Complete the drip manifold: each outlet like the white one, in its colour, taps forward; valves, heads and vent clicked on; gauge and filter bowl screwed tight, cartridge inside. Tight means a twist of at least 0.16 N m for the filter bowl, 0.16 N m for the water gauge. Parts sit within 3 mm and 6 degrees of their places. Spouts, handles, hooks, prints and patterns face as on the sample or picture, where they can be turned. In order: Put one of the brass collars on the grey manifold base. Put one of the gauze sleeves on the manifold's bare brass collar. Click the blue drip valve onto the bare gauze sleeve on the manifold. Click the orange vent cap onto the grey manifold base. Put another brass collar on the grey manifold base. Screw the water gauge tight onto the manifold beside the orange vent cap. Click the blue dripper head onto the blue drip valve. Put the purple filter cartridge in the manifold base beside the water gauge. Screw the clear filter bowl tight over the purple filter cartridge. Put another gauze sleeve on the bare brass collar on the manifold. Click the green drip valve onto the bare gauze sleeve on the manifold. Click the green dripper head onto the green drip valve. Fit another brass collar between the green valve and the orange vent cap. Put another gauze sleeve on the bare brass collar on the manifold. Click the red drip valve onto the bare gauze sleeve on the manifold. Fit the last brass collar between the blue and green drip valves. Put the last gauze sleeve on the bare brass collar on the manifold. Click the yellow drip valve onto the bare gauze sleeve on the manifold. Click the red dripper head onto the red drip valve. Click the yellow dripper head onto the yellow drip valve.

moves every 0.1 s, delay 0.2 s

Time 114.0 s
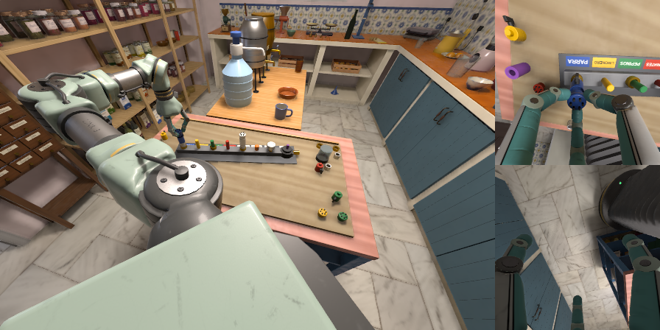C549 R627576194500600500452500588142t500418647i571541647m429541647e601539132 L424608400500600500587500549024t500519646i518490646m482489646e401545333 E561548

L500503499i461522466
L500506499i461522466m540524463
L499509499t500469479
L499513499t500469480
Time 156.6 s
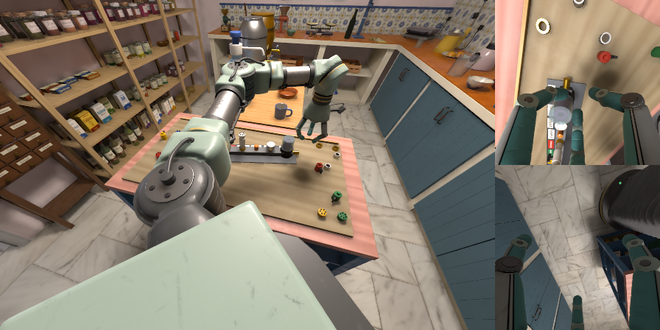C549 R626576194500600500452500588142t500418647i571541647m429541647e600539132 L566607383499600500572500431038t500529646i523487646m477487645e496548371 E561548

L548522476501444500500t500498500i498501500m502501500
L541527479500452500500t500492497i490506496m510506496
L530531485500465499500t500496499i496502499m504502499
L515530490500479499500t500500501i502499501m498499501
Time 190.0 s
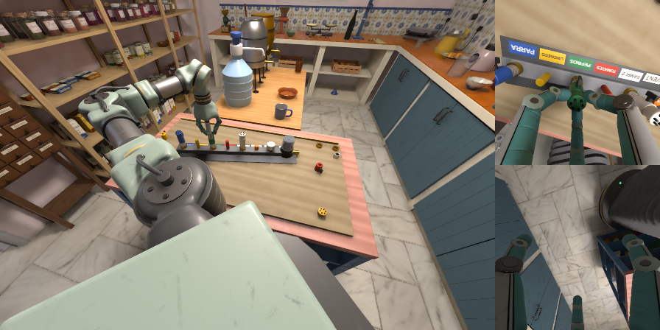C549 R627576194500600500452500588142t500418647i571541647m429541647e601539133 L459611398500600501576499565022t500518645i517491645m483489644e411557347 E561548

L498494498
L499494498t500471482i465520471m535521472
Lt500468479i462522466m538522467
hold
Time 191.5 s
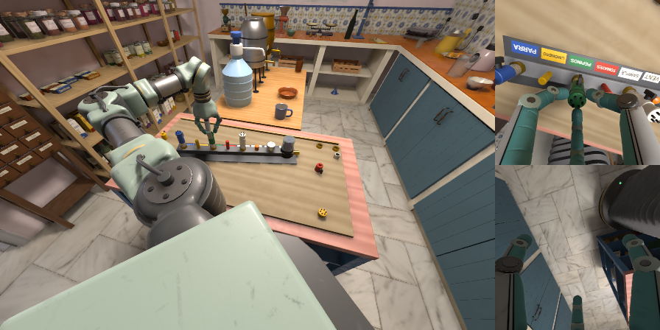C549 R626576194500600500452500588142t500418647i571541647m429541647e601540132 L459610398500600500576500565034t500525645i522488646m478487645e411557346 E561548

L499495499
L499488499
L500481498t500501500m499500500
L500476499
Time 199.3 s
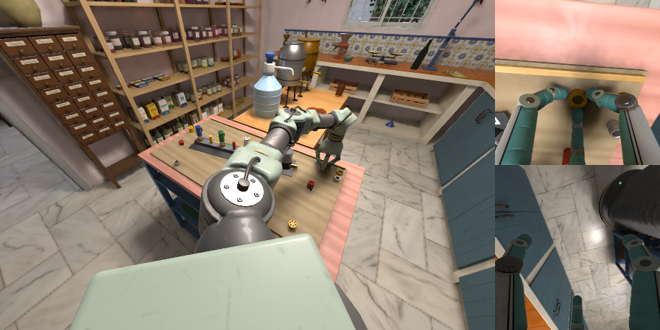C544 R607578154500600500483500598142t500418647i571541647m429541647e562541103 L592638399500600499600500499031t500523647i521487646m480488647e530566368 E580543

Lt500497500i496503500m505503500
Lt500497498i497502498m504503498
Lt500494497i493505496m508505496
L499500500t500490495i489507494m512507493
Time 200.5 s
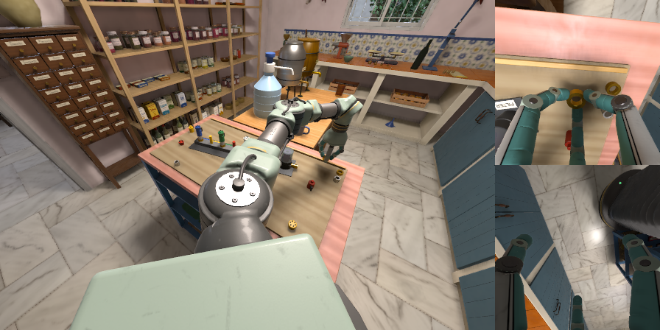C544 R607578154500600500483500598142t500418647i571541647m429541647e562541103 L592620400500600500600500499023t500519647i519489646m483490646e528558370 E580543

L457456510500488500500t500493497i491505496m509505496
L442473514500483500500t500492496i490506495m510505495
L435485516500481500500t500491496i489506495m510506495
L433493516500480501500
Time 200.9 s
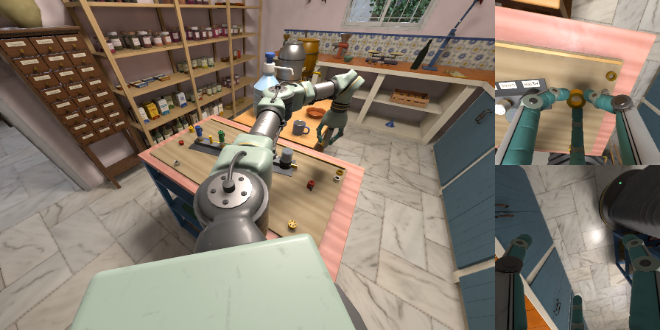C544 R607578154500600500483500598142t500418647i571541647m429541647e562541103 L580604403501600500599499511023t500518646i519489646m484490646e515550374 E580543

L433496516500480501500t500493497i491505496m509505496
L433498516499480500500t500495498i493505497m507504497
L433498516500479500500
L432498516500479500500
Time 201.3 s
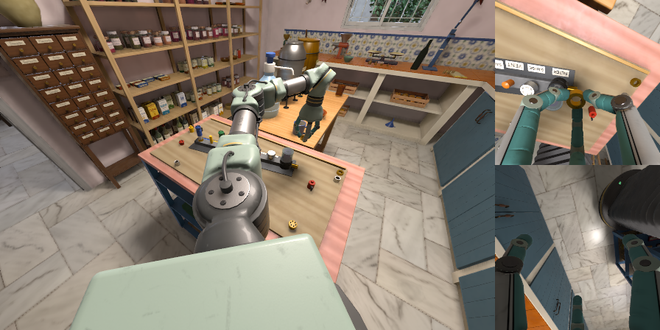C544 R607578154500600500483500598142t500418647i571541647m429541647e563541103 L557602409500600500594500535023t500518646i519489646m484490646e494552377 E580543

L433498515500480500500i492504497
L432498516500480500500
L433498516500480501500e459506490
L433498516500480501500e463507490
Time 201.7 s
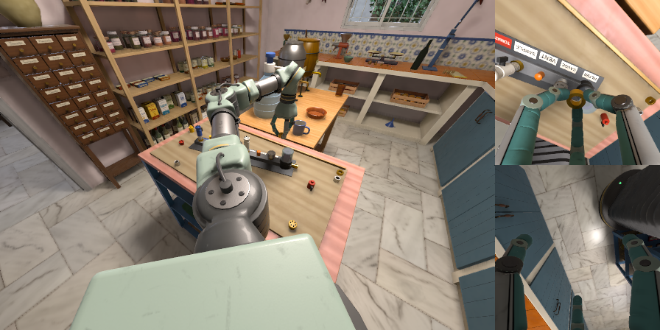C544 R607578154500600500483500598142t500418647i571541647m429541647e563541103 L533602415501600500582499557023t500519646i519489646m483490646e476554375 E580543

L433498516500480500500e465507490
L433498516500480500500e466505488
L433499516500479500500e468499488
L433501516500480500500
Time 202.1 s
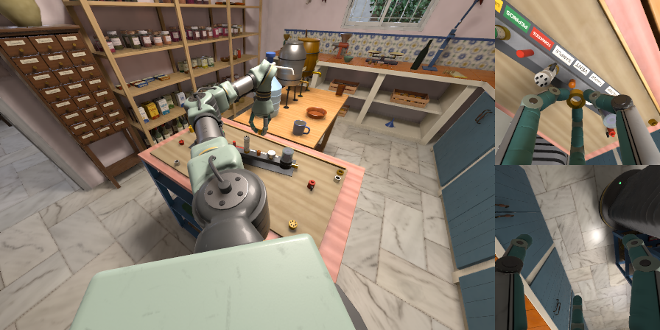C544 R607578154500600500483500598142t500418647i571541647m429541647e563541103 L510602421501600500565499576023t500519646i519489646m483490646e462556371 E580543

L435504515500480501500
L446510513500484500500
L460516509500488501500
L479521502500493500500
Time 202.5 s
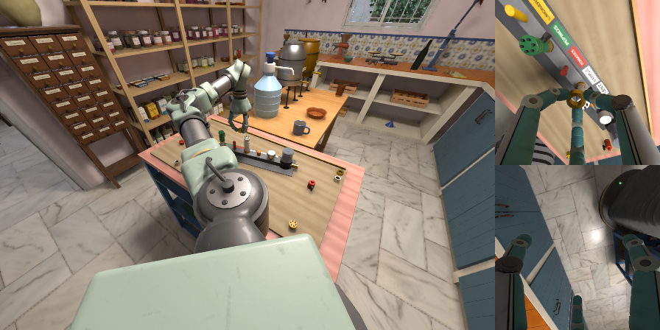C544 R607578154500600500483500598142t500418647i571541647m429541647e563541104 L487604427501600500545500589023t500519646i519489646m483490646e453556367 E580543

L494521496
L501514494
hold
hold
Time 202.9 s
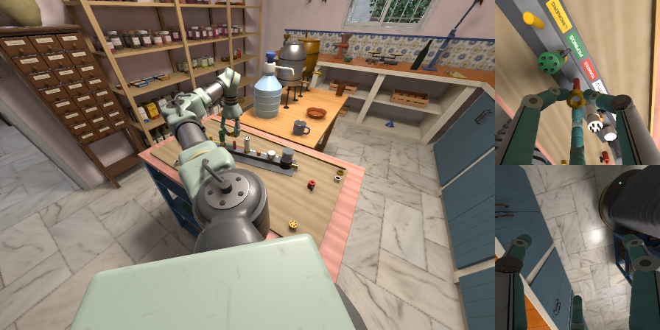C544 R608578154500600500483500598142t500418647i571541647m429541647e564541103 L482611427501600500539500592023t500519646i519489646m483490646e450559365 E580543

hold
hold
L500504499
L500510499
L500514499e501512499
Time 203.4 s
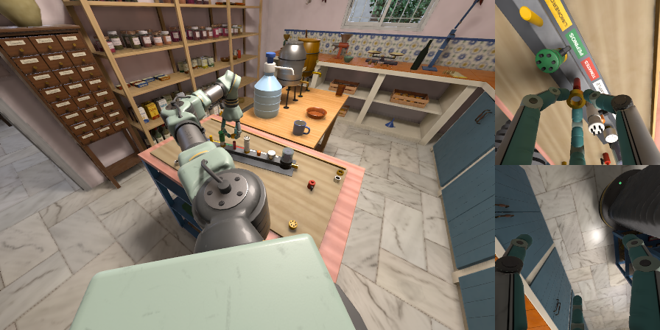C544 R607578154500600500483500598142t500418647i571541647m429541647e563541104 L483612427501600500540500592023t500519646i519489646m483490646e450559365 E580543

L499514499
L499512499
L499510499
L499513499
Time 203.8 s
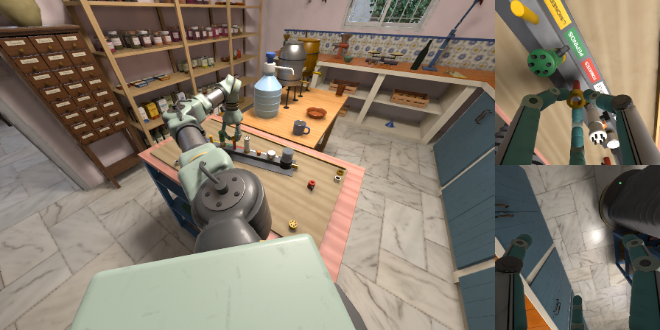C544 R607578154500600500483500598142t500418647i571541647m429541647e563541103 L483617427501600500540500592023t500519646i519489646m483490646e450563365 E580543

L499517499i492505496m507503497
L499522498
L499522499
L499518499
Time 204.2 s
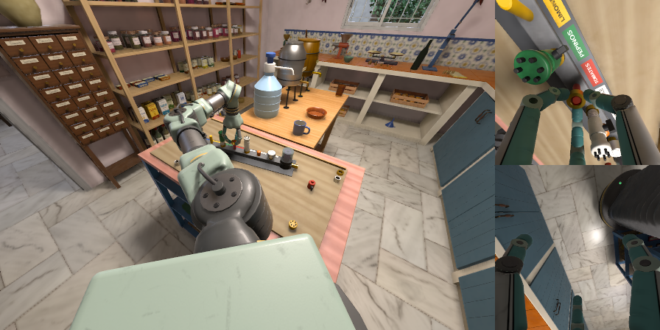C544 R607578154500600500483500598142t500418647i571541647m429541647e563541104 L483623427500600500540500592023t500519646i519489646m484490646e450566365 E580543

L499511499t500496498i494503497m505502498
L499505499t500499499i498501499m502501499
Lt500501500i501500500m499500500
Lt500502500i502499500m498499500
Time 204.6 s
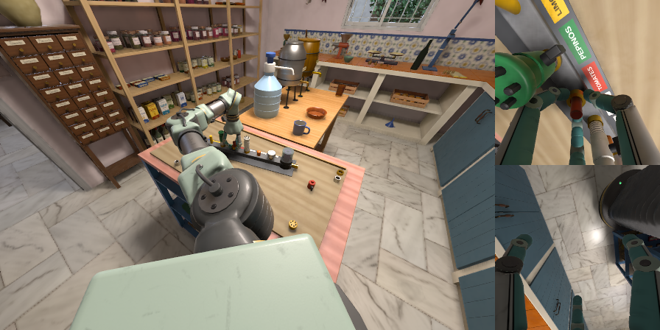C544 R607578154500600500483500598142t500418647i571541647m429541647e563541103 L483629427501600500540500592024t500519646i519489646m483490646e450568365 E580543

Lt500503500i503498500m497498500
Lt500504500i503498500m496498500
Lt500505500
Li500500501
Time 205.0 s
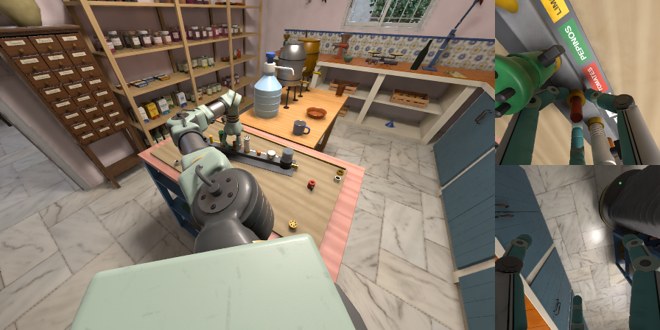C544 R607578154500600500483500598142t500418647i571541647m429541647e563541104 L483630427501600500540500592029t500522646i521488646m481489647e450568365 E580543

hold
Li499500500
Lm499500500
hold
hold
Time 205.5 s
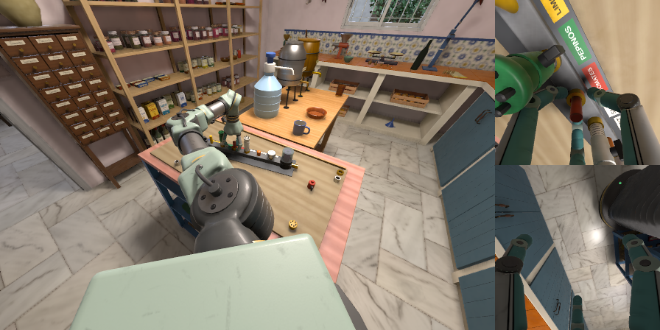C544 R607578154500600500483500598142t500418647i571541647m429541647e563541104 L483630427501600500540500592035t500526647i522487646m478487647e451568365 E580543

L499488498t500503500i503498500m497498500
L499477498e499493501
L499461499i503499500e498486500
L500450499t500499500i500501500m501500500
L505442497t500496499i495503498m506503498
L512442494t500497500i497502500m503502500
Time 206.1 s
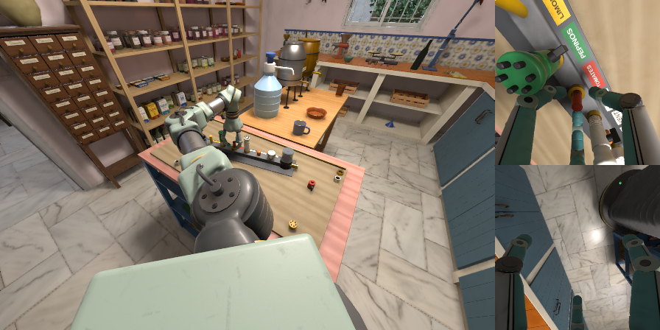C544 R607578154500600500483500598142t500418647i571541647m429541647e563541103 L483621427501600500540500592041t500529647i525486646m475486647e450564365 E580543

L527453487t500498499i497502499m503502499
L542468481500500501500t500495498i494503498m506504498
L553484477500499501500t500499500i499500500m501501500
L557494475t500497500i496502499m504502499
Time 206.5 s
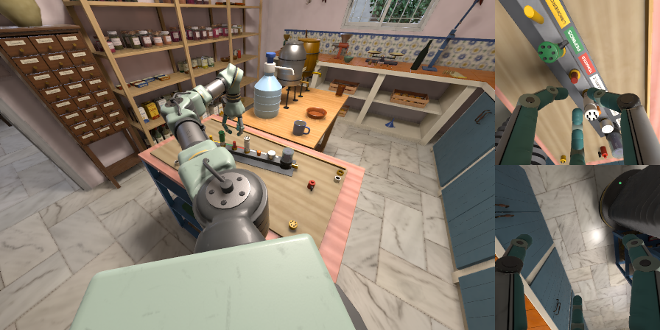C544 R608578154500600500483500598142t500418647i571541647m429541647e564541104 L489603425501600500540500592033t500525646i521488646m479488646e452555367 E580543

L558501474t500503502i503498502m497498502
L558504474t500502501m497498501
L557504474500499499500
L557504474
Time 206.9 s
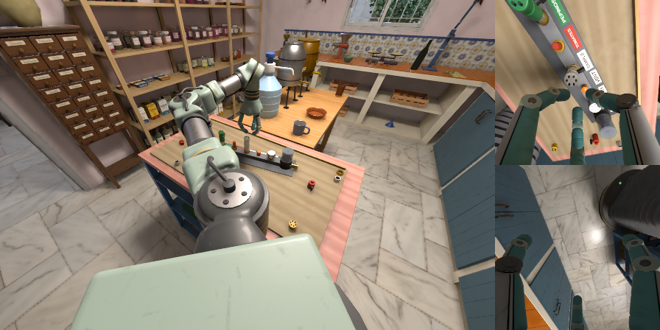C544 R607578154500600500483500598142t500418647i571541647m429541647e563541104 L509601416499600500539500592029t500524646i519489646m481489646e459555370 E580543

L558504474
L558504474
L558504474500499500500
L558504475
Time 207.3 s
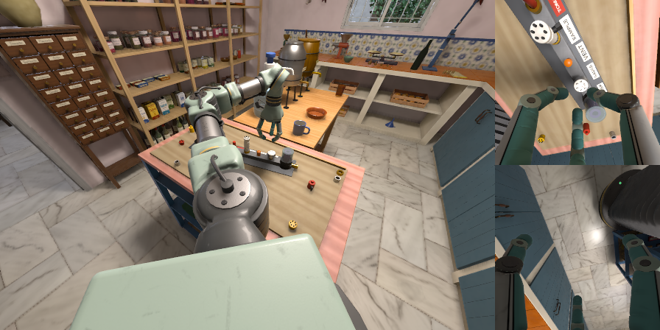C544 R607578154500600500483500598142t500418647i571541647m429541647e563541104 L530603407500600500538500592033t500525647i521487647m479488646e470555374 E580543

L558504474
L557505474
L557504474
Re501500501 L558504475500499499500e552495501
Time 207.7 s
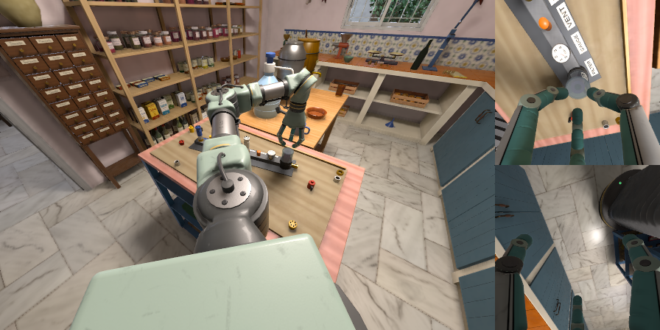C544 R607578154500600500483500598142t500418647i571541647m429541647e563541103 L550605398499600500537500593034t500525647i521487647m479488646e486553377 E580543

L558504475
L558504475
L557506474
L556510475
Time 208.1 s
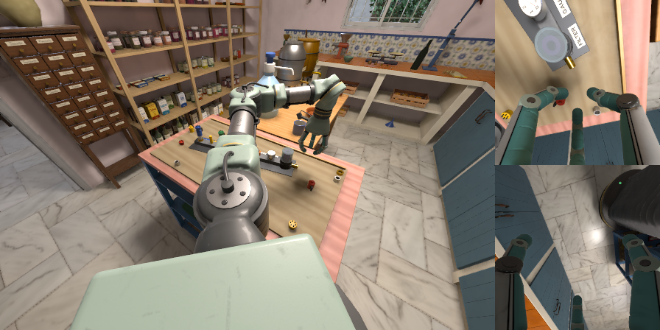C544 R607578154500600500483500598142t500418647i571541647m429541647e563541103 L571607390500600500536500593034t500525647i521487647m479487646e504552376 E580543

L553518476500499500500
L548526479
L533533485
L518535491
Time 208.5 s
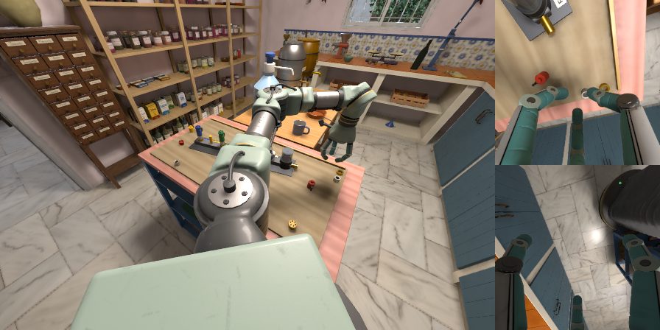C544 R607578154500600500483500598142t500418647i571541647m429541647e562541103 L591612381499600500536500593034t500525647i521487647m479487646e523554372 E580543

L508532493
L505525493
L503515495
L501506497
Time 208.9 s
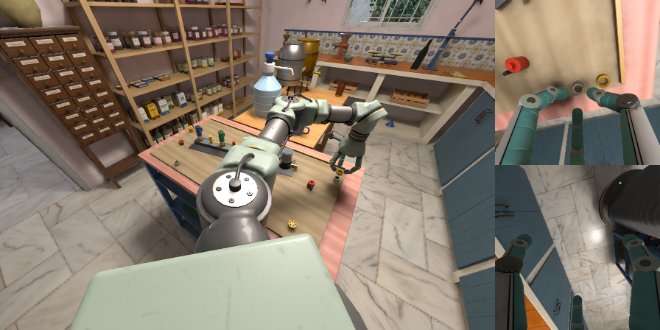C544 R607578154500600500483500598142t500418647i571541647m429541647e562541103 L598625377499600500535500593034t500525647i521487647m479487646e529559369 E580543

hold
hold
hold
L499506500
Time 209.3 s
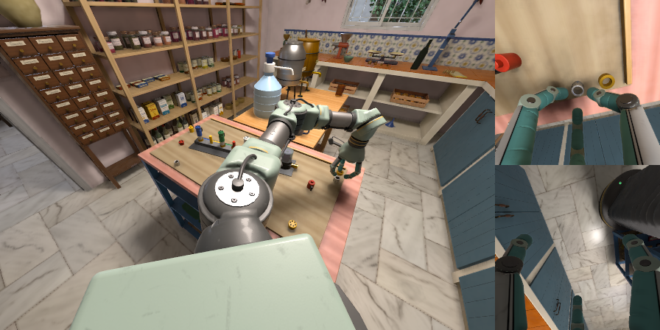C544 R607578154500600500483500598142t500418647i571541647m429541647e562541103 L599628376500600500536500593034t500525647i521487647m479487646e529560369 E580543

L499513499
L499520499
L499520499t500496500i497502500m503502500
L499518499t500495500i496503500m504502500
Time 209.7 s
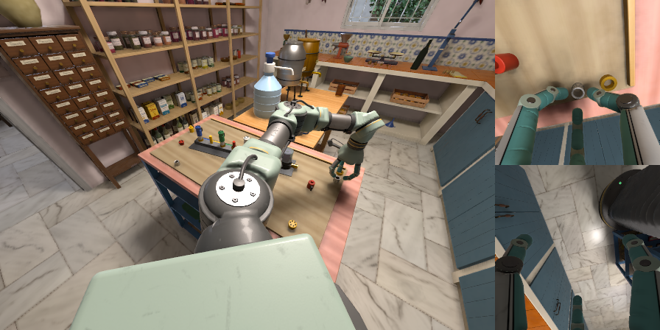C544 R607578154500600500483500598142t500418647i571541647m429541647e562541103 L599632376500600500536500593034t500525647i521487647m479487646e530562369 E580543

L499512499t500495500i496503500m504502500
L499506500t500495500i496503500m504502500
Lt500495500i495502500m504502500
Lt500495500i495502500m504502500
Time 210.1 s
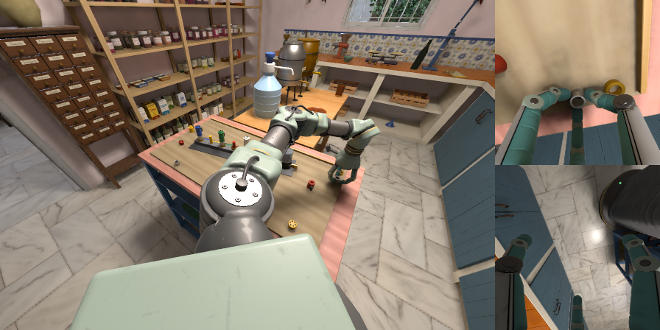C544 R607578154500600500483500598142t500418647i571541647m429541647e562541103 L599637376500600500535500593024t500520647i517490647m482490646e530565368 E580543

Lt500499500i499500500m504503500
Lt500498499i497503498m503502499
L498498499t500494497i492505495m507504496
L499489499t500492496i489507494m509505495
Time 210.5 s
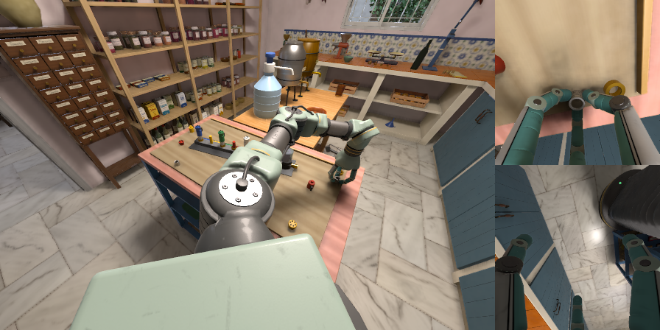C544 R607578154500600500483500598142t500418647i571541647m429541647e562541103 L599637376500600500536500593020t500518647i516491647m485491647e530565368 E580543

L499477500t500493497i491505496m507504496
L499461500i492505496
L498449499
L498440499
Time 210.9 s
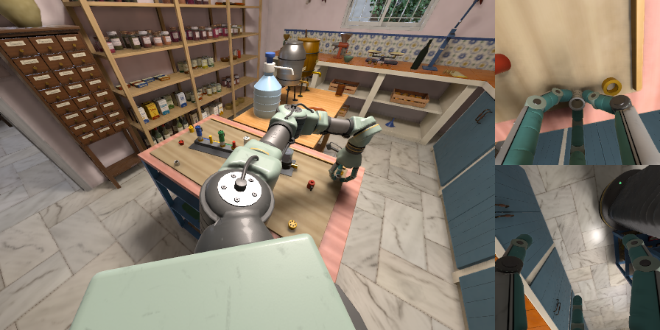C544 R607578154500600500483500598142t500418647i571541647m429541647e562541103 L599631376500600500536500593018t500517646i515491647m485492646e530562369 E580543

L495437501
L482444507i491506495m508504496
L466454514
L451469521t500493497
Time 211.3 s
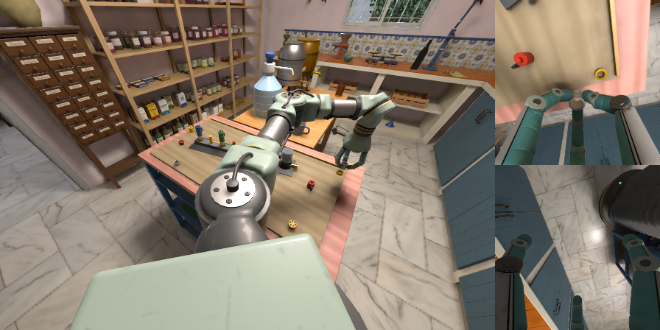C544 R607578154500600500483500598142t500418647i571541647m429541647e562541104 L598610377500600500536500593018t500517646i515491646m485492646e527552371 E580543

L443481524500501500500
L440491525
L440496525i490506496
L441498525i490506495m509504495
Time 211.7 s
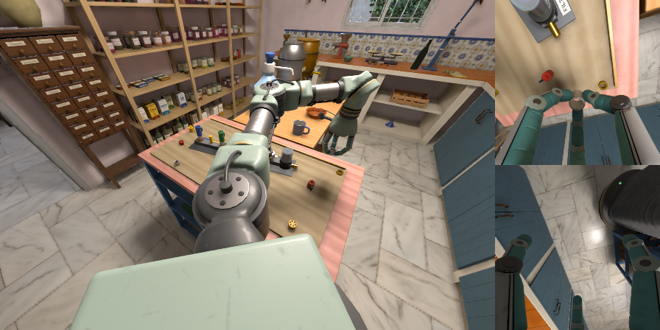C544 R607578154500600500483500598142t500418647i571541647m429541647e563541103 L579602385500600501536499593018t500517646i515491646m485492646e509550375 E580543

L440499525t500492497m509504496
L440498524500501501500
L440498525t500492496i489506494m509504496
L440497525500501500500t500492496i489507494
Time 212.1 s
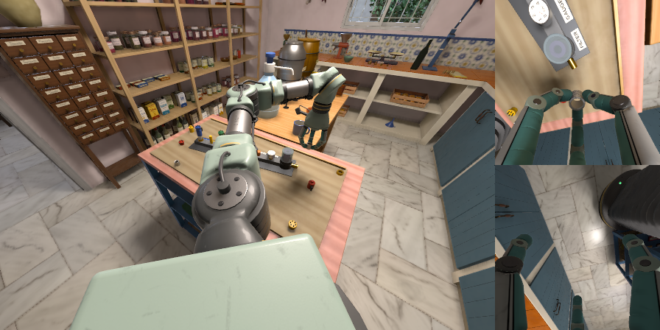C544 R607578154500600500483500598142t500418647i571541647m429541647e563541103 L559602394500600500537500593018t500517647i515491647m485491646e490552377 E580543

L440498525m510505495
L440498525e460509491
L440498525e463510491
L440498525500501501500e467509491
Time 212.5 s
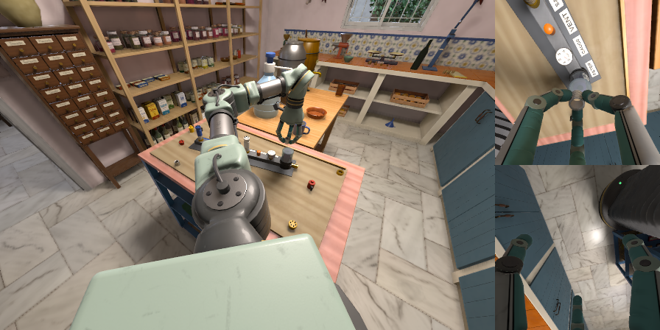C544 R607578154500600500483500598142t500418647i571541647m429541647e563541103 L538602404500600500537500593018t500516646i515491646m485491646e474555375 E580543

L440498525
L440498525
L440498524
L440498524501501500500
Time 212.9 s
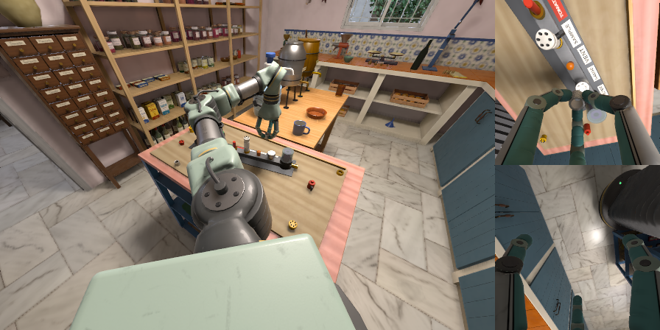C544 R607578154500600500483500598142t500418647i571541647m429541647e563541103 L517602413500600500538500592018t500516646i515491646m486491646e462558371 E580543

L440498525
L440500525
L442504524
L451511519
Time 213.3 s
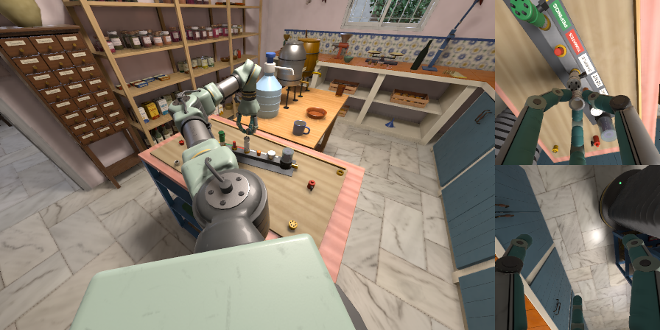C544 R607578154500600500483500598142t500418647i571541647m429541647e563541103 L496602422500600500539500592018t500516646i515491646m486491646e453556367 E580543

L464517514500501500500
L481520505
L495520497
L502514494
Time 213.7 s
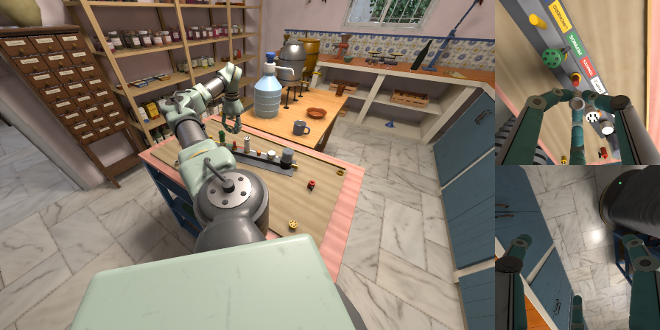C544 R608578154500600500483500598142t500418647i571541647m429541647e564541103 L482607428500600500540500592018t500516646i515491646m486491646e450557366 E580543

hold
hold
hold
hold
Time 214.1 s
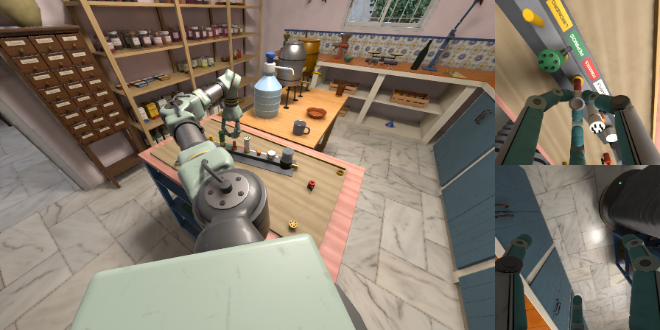C544 R607578154500600500483500598142t500418647i571541647m429541647e563541104 L482611427500600500540500592018t500516646i515491646m486491646e449559365 E580543

L500504499
L500510499
L500514499
L499515499
L499513499
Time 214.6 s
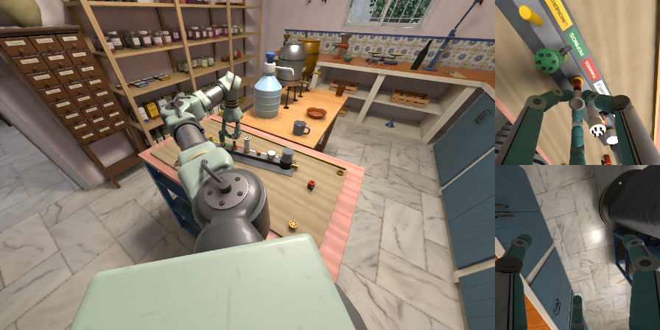C544 R607578154500600500483500598142t500418647i571541647m429541647e563541104 L483614427500600500540500592018t500516646i515491646m486491646e449560365 E580543

L499511499e502509501
L499513499
L499517499
L499519499
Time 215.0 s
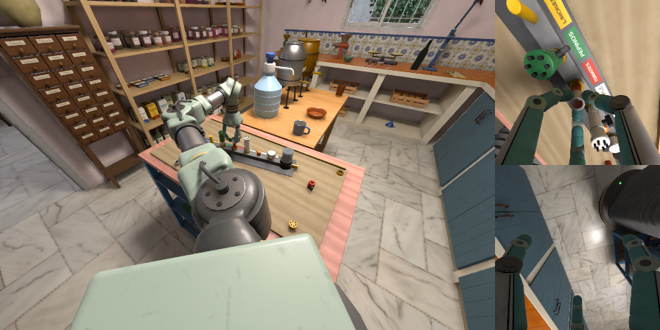C544 R607578154500600500483500598142t500418647i571541647m429541647e563541104 L483619427500600500540500592018t500516646i515491646m486491646e449563365 E580543

L500516499
L499510499
L499504499t500494498i491505496m507503497
Lt500498499i497502499m503501499
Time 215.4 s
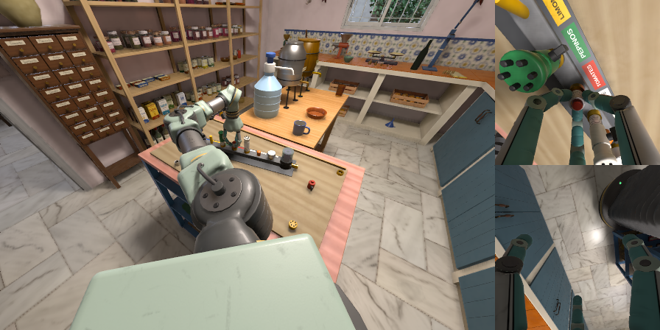C544 R607578154500600500483500598142t500418647i571541647m429541647e563541103 L483626427500600500540500592018t500516646i515491646m486491646e450566365 E580543

Lt500501500i501500500m499500500
Lt500502500i502499500m498499500
Lt500503500i503498500m497498500
Lt500504500i503498500m497498500
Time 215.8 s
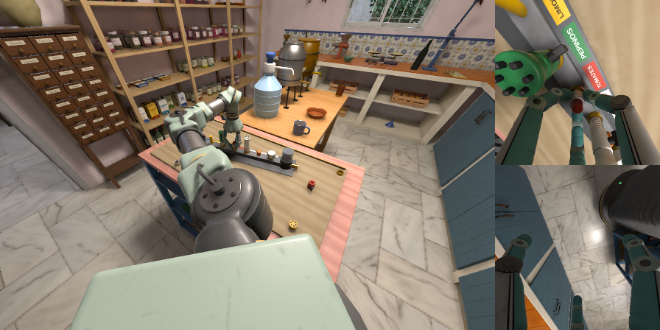C544 R607578154500600500483500598142t500418647i571541647m429541647e563541104 L483626427500600500540500592021t500518647i517491647m484491646e450566365 E580543

hold
hold
Lt500501500m499499500
Lt500501500
Lm499500500
